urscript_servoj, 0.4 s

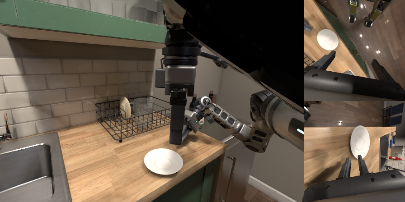R joints -25 34 46 132 -92 90 -134, 310 -322 62, 51 55 -66, 41 52 75, 22. L joints 119 8 -84 91 -60 98 -93, 339 -40 261, 0 0 -100, 0 100 0, 110. Torso joints 428. Camera 349 248 390, 14 -95 -27, -99 -15 2
servoj([-0.4326, 0.5868, 0.8082, 2.3074, -1.5971, 1.5653, -2.3395]) # right
rq_move(204) # right
servoj([2.0831, 0.1331, -1.4698, 1.5932, -1.0540, 1.7133, -1.6173]) # left
rq_move(0) # left
set_torso([0.428])

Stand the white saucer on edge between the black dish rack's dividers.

servoj([-0.4635, 0.5375, 0.8004, 2.3255, -1.5846, 1.5598, -2.3532]) # right
servoj([2.0832, 0.1336, -1.4697, 1.5942, -1.0543, 1.7128, -1.6169]) # left
